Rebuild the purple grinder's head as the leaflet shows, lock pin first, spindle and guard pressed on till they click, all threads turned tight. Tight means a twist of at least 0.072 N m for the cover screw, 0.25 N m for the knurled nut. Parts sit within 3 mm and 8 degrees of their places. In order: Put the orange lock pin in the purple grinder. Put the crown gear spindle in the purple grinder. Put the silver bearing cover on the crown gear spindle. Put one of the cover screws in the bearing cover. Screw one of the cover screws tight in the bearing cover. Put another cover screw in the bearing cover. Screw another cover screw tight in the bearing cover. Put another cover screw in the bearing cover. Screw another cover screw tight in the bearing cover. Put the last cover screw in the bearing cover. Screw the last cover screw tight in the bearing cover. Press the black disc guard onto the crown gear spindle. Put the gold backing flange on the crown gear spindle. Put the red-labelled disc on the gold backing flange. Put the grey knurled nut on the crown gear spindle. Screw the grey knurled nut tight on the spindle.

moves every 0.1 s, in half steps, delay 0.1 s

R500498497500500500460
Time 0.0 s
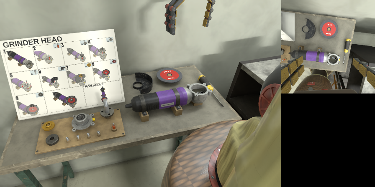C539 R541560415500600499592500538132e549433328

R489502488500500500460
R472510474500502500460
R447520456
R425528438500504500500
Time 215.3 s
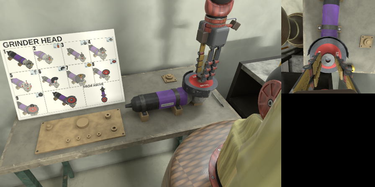C539 R557594398500600500467500594040e554442334

R500506497
R500508497
R500506497
R500496497
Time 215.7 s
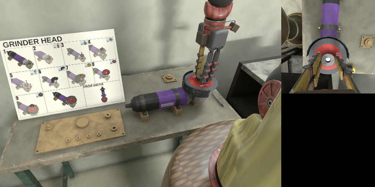C539 R556596398500600500467500594040e554442336

R501496499
hold
hold
hold
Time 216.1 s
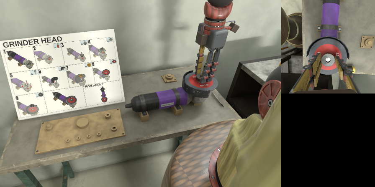C539 R556596398500600500467500594040e554442336

hold
R501496499500546500500
R503496497500592500500
R503496497500616500500
R503496497500618500500
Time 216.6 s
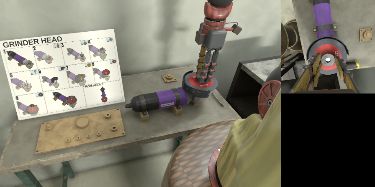C539 R556596398500600500495500600040e554442336

R503496497501620501500
R503496497501620501500
R502496496500620500500
R502496496500612500510
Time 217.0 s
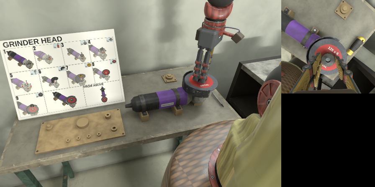C539 R556596398500600500570500572040e555442335

R503496497500574500506
R503496497500532500500
hold
hold
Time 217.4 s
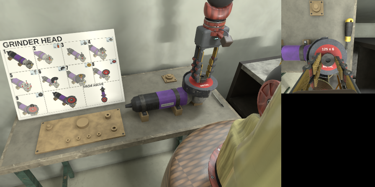C539 R556596398500600500596500526040e554442335

hold
R500498497
hold
hold
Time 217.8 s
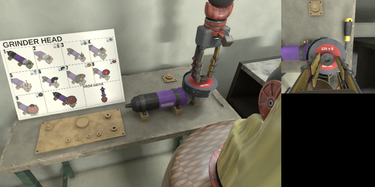C539 R557596398500600500597500526046e554442335

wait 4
R500496497
hold
hold
hold
R514504479
R521508470
R510508508
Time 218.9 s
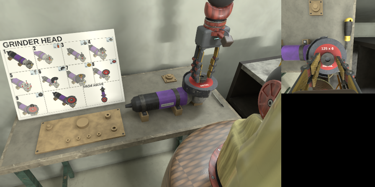C539 R557596397500600500596500526047e555442335

R491504559500500500500
R477502558
R475500514
R491498460
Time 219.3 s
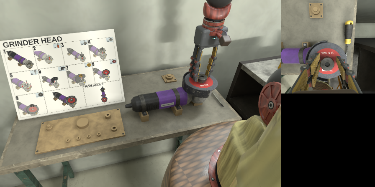C539 R556597402499600499596501527046e554444340

R509492433
R527494438
R530494473
R512498537
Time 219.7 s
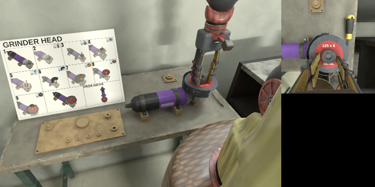C539 R557597393500600500596500526046e555442333

R486500577
R475498565
R475498511
R492496456
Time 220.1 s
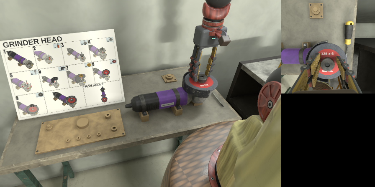C539 R556598403500600499596501527046e554444340

R509494433
R526496439
R528496475
R512496537
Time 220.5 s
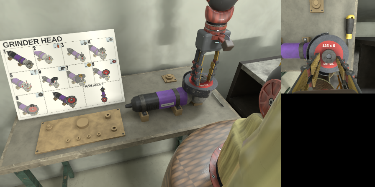C539 R557598393500600500596500526046e555442333

R488500576
R474498564
R475498511
R491496457
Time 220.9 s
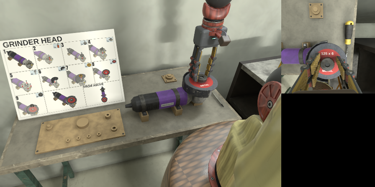C539 R555598403499600499596501527046e554444340

R509494433
R526496439
R528496475
R512498537
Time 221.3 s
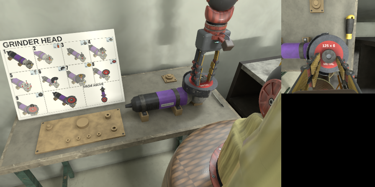C539 R557597393500600501596500527046e555442333

R488500576
R476500562
R475498511
R492496456
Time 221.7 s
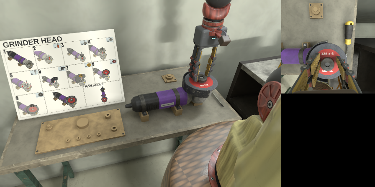C539 R556598403499600499596501527046e554445340

R509492433
R526496439
R528496475
R512498537
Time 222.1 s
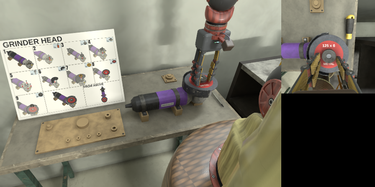C539 R557597394500600501596500526046e555442333

R488500576
R474498564
R475498511
R492496456
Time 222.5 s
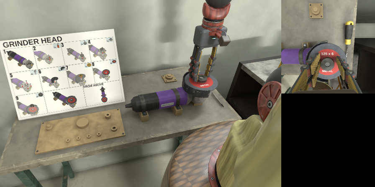C539 R555598403499600499596501527046e554445340

R511494431
R526496439
R528496475
R512498537
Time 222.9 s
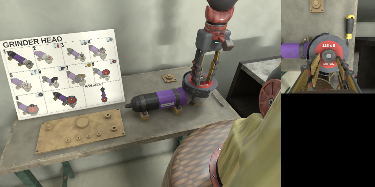C539 R557597393500600501596500526046e555442333

R488500576
R476498562
R475498511
R491496457
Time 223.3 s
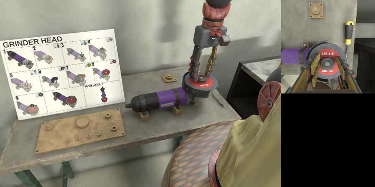C539 R556598403499600499596501527046e554444340

R509494433
R527496438
R528496475
R512498537
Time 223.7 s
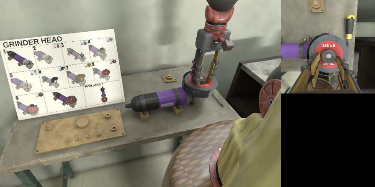C539 R557597393500600500596500527046e555442333

R488500576
R476500562
R475498511
R491496457
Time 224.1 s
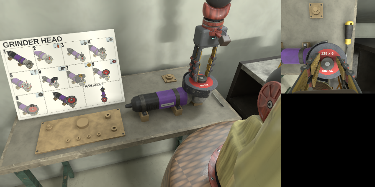C539 R556598403499600499596501527046e554444340

R509494433
R526496439
R528496475
R512496537
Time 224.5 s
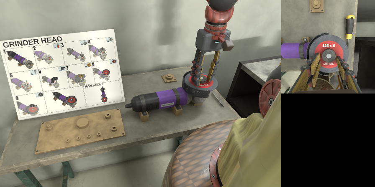C539 R557597393500600501596500527046e555442333

R488500576
R476500562
R475500511
R492498456
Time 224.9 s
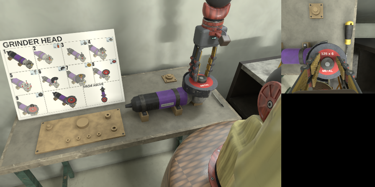C539 R556597403499600499596501527046e554444340

R509494433
R526494439
R528494475
R512496537
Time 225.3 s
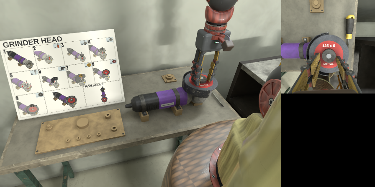C539 R557598393500600500596500526046e555442333

R488500576
R476500562
R475498514
R491496457
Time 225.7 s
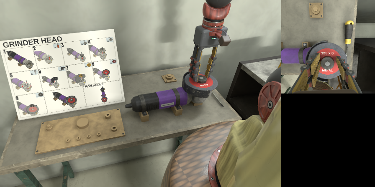C539 R556598403500600499596501527046e554445340

R506494432
R509496438
R500500465
hold
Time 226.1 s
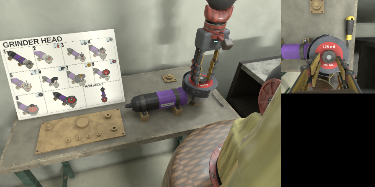C539 R556597395500600501596500527047e554442333

hold
hold
R503500503
R508500509
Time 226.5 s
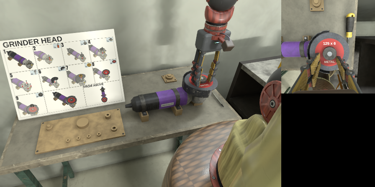C539 R556597393501600500597499526047e554442333

R505500520
R497498524
R496496517
hold
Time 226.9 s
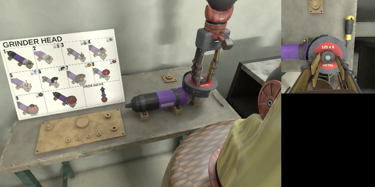C539 R557598397500600500596500526046e554443336

R500496497
R500496497500500500460
R500498497500500500460
R499498499500500500460
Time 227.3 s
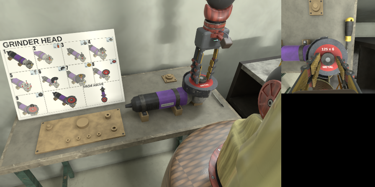C539 R557597398500600500596500526046e554443336

hold
hold
hold
hold
hold
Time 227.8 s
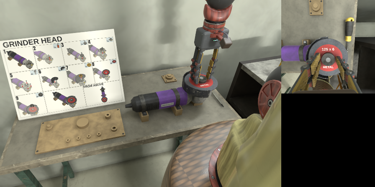C539 R556597398500600500596500526046e554443337

R501498499500500500460
R500498497500500500490
R500498497500500500490
R500498497500500500490
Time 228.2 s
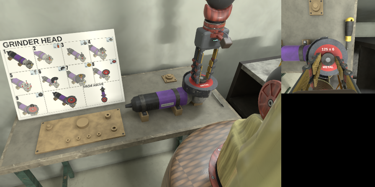C539 R556597398500600500596500526041e554443337

hold
hold
hold
hold
R500498497500516500500
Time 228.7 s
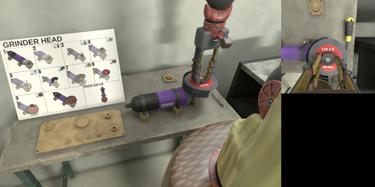C539 R556597398500600500596500526040e554443337

R500498497500530500500
R500498497500542500500
R500498497500542500500
R500498497500530500500
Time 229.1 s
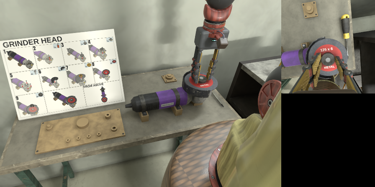C539 R556597398500600500600500509041e554443337

hold
hold
hold
R501496499500504500520
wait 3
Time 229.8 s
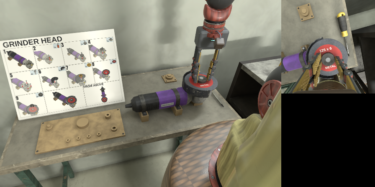C539 R556597398500600500600500500040e554443337

hold
hold
R500498497
hold
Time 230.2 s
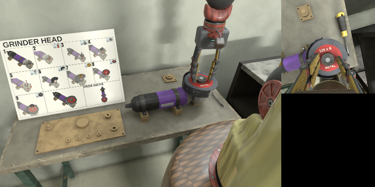C539 R557597398500600500600500499055e554443337

hold
hold
R500488497
R500470497
R500448497
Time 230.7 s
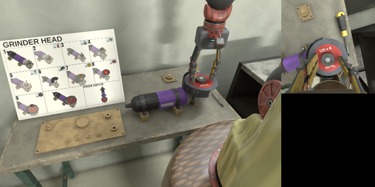C539 R557597398500600500600500499061e554443336

R500428497
R500414497
R499408490
R500412476
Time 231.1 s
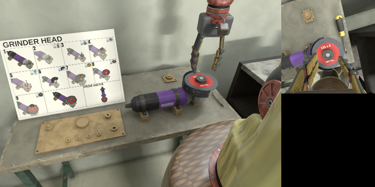C539 R557585398500600500600500499061e554437327

R499424457
R500444452
R500464455
R500482467
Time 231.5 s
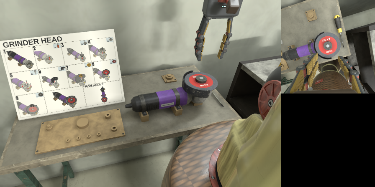C539 R556570391500600500600500499061e554431312

R499492484
hold
hold
hold
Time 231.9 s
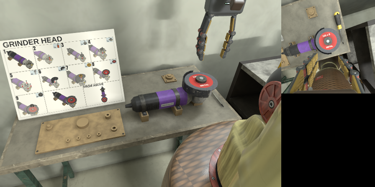C539 R556567387500600500600500499061e553430307

hold
hold
hold
hold
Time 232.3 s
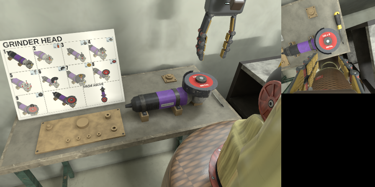C539 R556567387500600500600500499061e553430307

hold
hold
hold
hold
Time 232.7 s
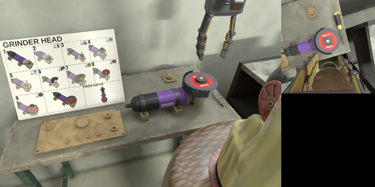C539 R556568387500600500600500499061e553430308

hold
hold
hold
hold
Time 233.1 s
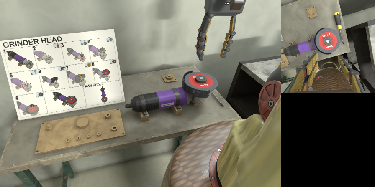C539 R556568387500600500600500499061e553430308

done
